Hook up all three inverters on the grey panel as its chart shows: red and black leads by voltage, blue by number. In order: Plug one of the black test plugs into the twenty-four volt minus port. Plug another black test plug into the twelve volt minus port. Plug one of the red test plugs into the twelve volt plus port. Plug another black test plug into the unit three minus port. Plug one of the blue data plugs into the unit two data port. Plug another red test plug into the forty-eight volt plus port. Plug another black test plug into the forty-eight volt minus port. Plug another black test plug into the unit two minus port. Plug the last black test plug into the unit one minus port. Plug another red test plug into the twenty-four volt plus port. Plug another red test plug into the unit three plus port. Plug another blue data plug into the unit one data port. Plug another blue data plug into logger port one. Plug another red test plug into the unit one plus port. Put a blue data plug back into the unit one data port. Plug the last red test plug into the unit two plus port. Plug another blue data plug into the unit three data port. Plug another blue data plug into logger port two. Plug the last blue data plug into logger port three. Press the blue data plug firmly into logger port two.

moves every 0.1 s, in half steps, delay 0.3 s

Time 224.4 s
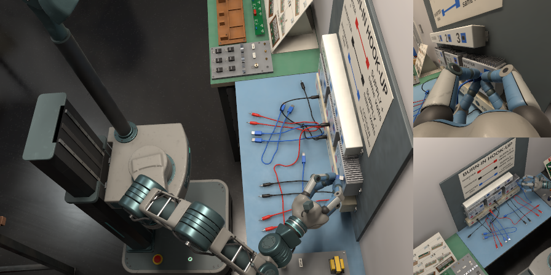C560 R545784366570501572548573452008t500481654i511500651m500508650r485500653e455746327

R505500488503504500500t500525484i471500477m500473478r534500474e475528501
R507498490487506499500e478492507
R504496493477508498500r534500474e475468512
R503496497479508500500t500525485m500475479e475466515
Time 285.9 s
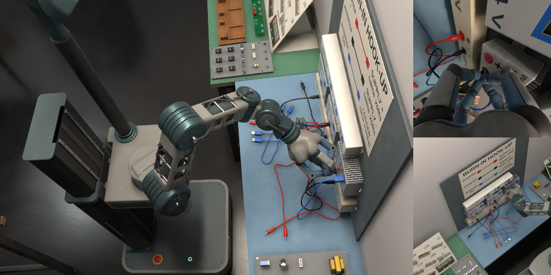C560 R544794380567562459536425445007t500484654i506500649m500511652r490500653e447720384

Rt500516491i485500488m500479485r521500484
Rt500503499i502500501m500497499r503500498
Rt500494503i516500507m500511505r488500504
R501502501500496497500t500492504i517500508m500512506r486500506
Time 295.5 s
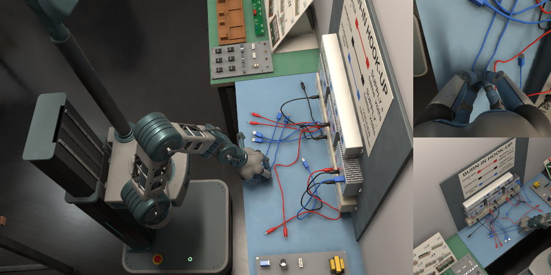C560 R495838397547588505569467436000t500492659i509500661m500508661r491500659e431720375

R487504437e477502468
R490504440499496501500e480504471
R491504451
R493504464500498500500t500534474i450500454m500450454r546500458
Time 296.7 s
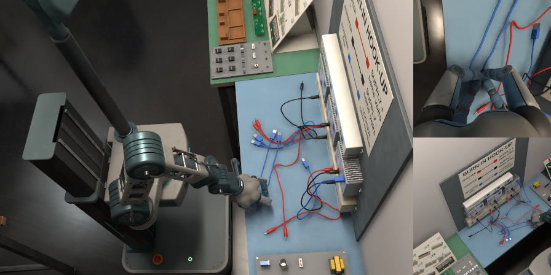C560 R492838377546588508573467440020t500481656i521500658m500521657r482500656e424719365

R497496500t500489503m500502500r490500502
R497486500t500491502i498500499m500498499r496500501
R497466500t500504499i488500495m500488495r511500496
R500450500t500518493i476500487m500475487r527500487
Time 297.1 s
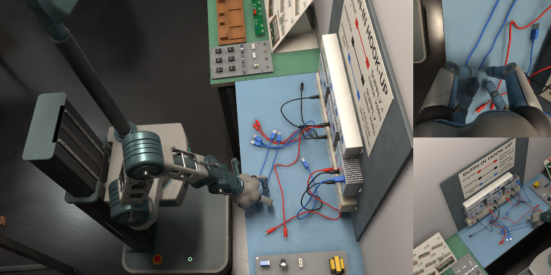C560 R492837377546588508573467440031t500474656i524500657m500524657r476500657e423719364

R500462500t500528486i465500477m500465476r538500476
Rt500498502i511500504m500511504r491500504
Rt500490507
Rt500489507i515500507
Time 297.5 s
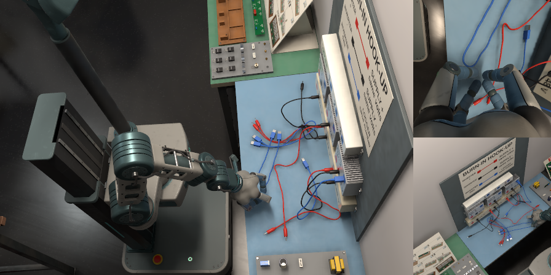C560 R491830377546588508573467441005t500486651i509500650m500510651r491500650e417716363

hold
R497504506500514500500t500500499i499500500m500499500r501500500
R489512515500536500500t500504498i492500497m500492497r509500497
R485520522500550500500t500503499i496500499m500497499r504500499
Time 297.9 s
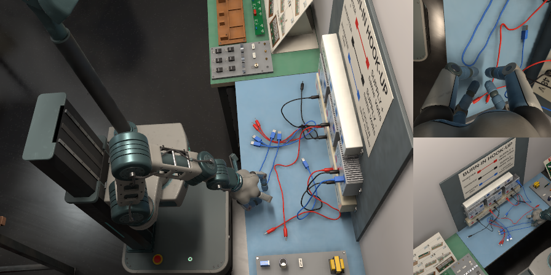C560 R491830377546589508574467441028t500476657i523500657m500523657r477500657e417716363

R485528522499554499500t500509497i487500494m500488494r513500494
R489534515499542499500t500515493i479500488m500479488r521500488
R493538507499522499500t500499500i500500501m500500501r501500500
R499532501t500502499i495500498m500494498r506500498
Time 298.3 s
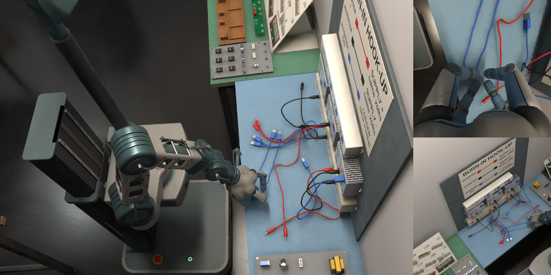C560 R489834380546589494552467421018t500480655i517500655m500518655r483500655e420717370

R500516500t500495505i507500506m500506506r494500506
Ri504500504m500503504
R499504499t500496504i503500504m500503503r497500504
Rt500499503i499500502m500498501r500500502
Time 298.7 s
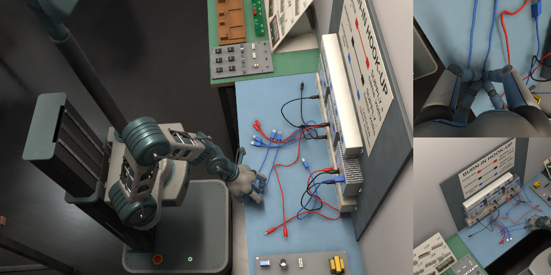C560 R488839381546588489544467416007t500486653i512500653m500513654r489500653e425720375

Rt500500503i497500501m500496501r501500502
Ri496500501r501500502
Rt500501502i495500500m500495500r502500501
Rt500503501i494500500m500494500r503500501
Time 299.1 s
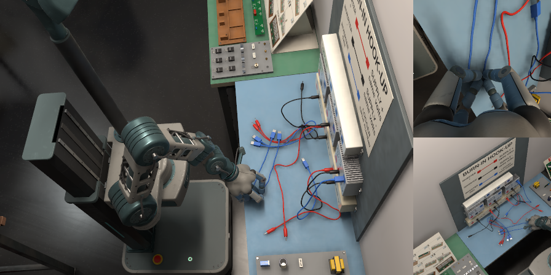C560 R488839381546588489544467416007t500488656i514500657m500514657r489500656e424720375

Ri493500499m500493499r504500500
Rt500504500i492500499m500492499r505500500
Rt500505500i491500498m500491498r506500500
Rt500506500i490500498m500490498
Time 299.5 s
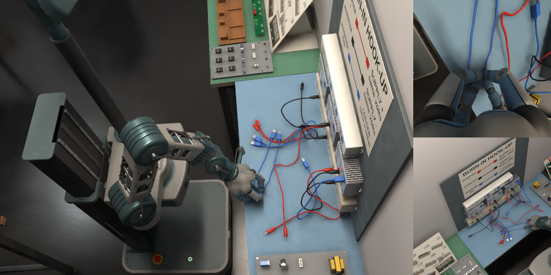C560 R488838381546588489544467416004t500489658i512500659m500512659r490500658e424720375

Rt500507499m500490497r508500499
Rt500509498
Rt500516491i473500485m500474485r523500487
Rt500528481i457500468m500457468r539500470
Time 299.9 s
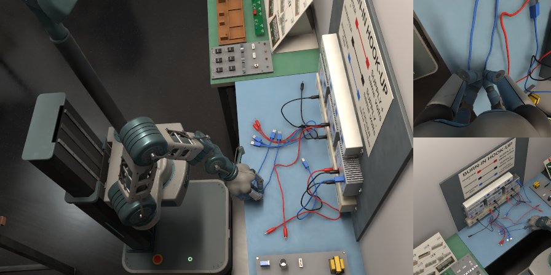C560 R488838382546588489544467416002t500490660i511500662m500512662r491500660e424720374

Rt500537471i447500451m500447451r550500453
Rt500536472
Ri449500452m500448452
hold
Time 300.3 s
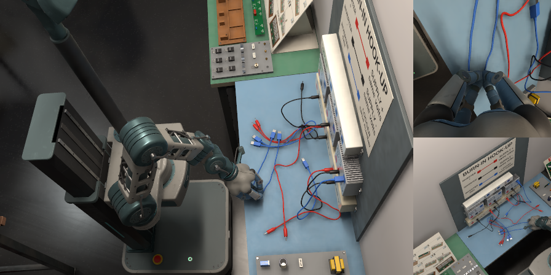C560 R488838381546588489544467417000t500491659i508500661m500509661r492500660e424720374

hold
hold
hold
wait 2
R506508500
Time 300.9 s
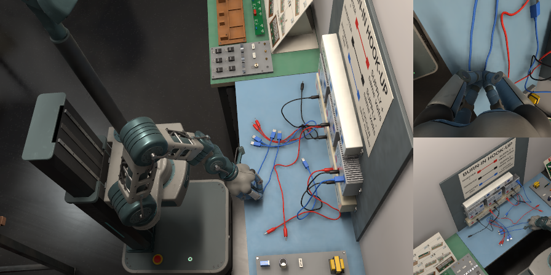C560 R488838381546588489544467417000t500491659i508500661m500509661r493500660e424720375

R506500500
R509478505
R509450514r549500454e464486483
R508424521
R510412528
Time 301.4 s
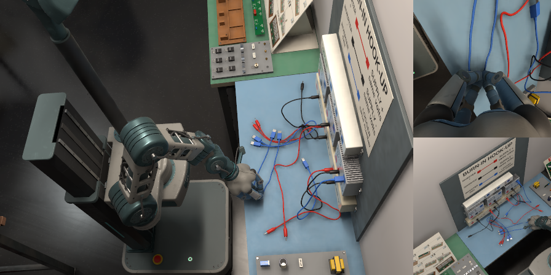C560 R489837382545588489544467417000t500491659i508500661m500509661r492500660e423719374

R516408536e473478473
R518410543500500500500t500503498i497500496m500496496r502500497e492482471
R518416546e507486474
R516426545r502500497e512492484
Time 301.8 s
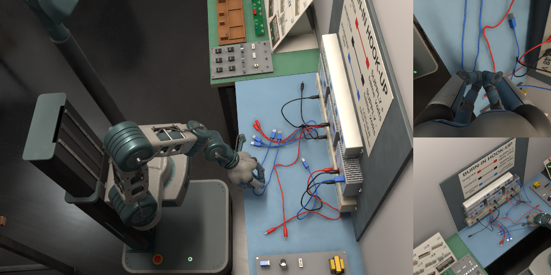C560 R491819387546588489544467417000t500491659i508500661m500509661r492500660e414715369

R513440531t500514492i481500488m500480488r518500489
R503458508t500517490i475500484m500475484r524500485
R498476490t500513493i481500489m500480489r519500490
R495488485t500506497i491500495m500490495r509500496
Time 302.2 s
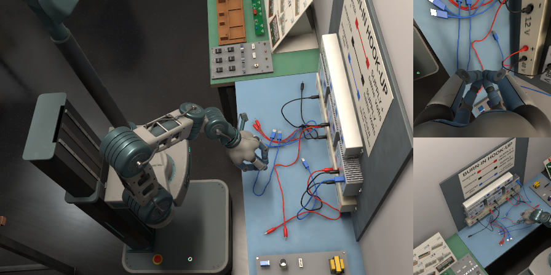C560 R494804396546588489544467417002t500490659i511500660m500511660r490500659e415713364

R495496487t500505497i492500496m500492496r507500496
hold
hold
Ri492500495
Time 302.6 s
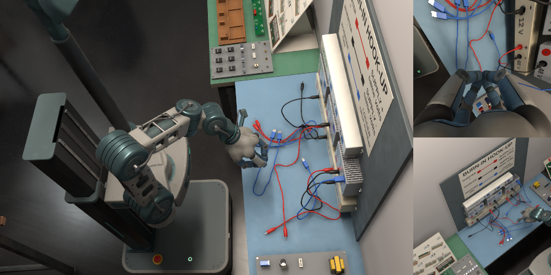C560 R493800393546588489544467417002t500490659i511500660m500511660r490500659e412713362

Rt500505497r507500496
R501502501500498500500m500492495
R506508508500488503500t500500498i497500497m500497496r502500497
R512518516499472507500t500492499i507500499m500507498r492500499
R523534529499450513500t500486499i513500499m500512499r486500499
R529546540501432514500i513500499m500512499r487500500
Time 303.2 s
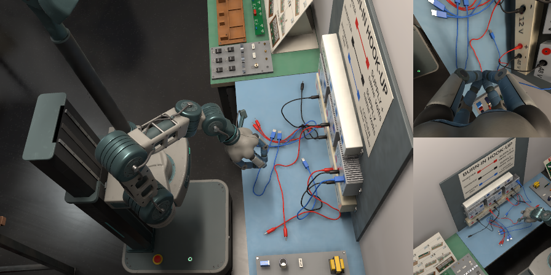C560 R493800394546588490545467417002t500489658i511500659m500511659r489500659e413713362

R532554545503420514500i508500500m500508500
R532556548506414508500t500498500i503500500m500503500r497500500
R532556548509414502500t500501500
R529554548511414497500r501500500
